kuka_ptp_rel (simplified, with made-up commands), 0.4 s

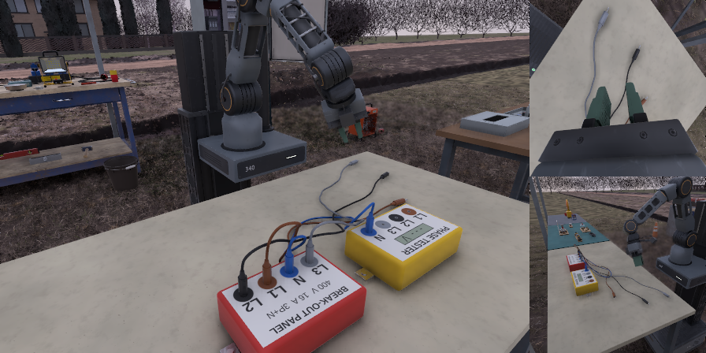R joints 0 16 112 34 60 20, 462 93 999, -4 48 -88, 64 68 35, 27. Torso joints 485. Base. Camera 995 -531 1231, -76 50 -40, 56 83 -3

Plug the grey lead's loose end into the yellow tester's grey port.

PTP_REL {A1 -5.49, A2 -2.02, A3 7.82, A4 11.57, A5 -0.81, A6 8.97}
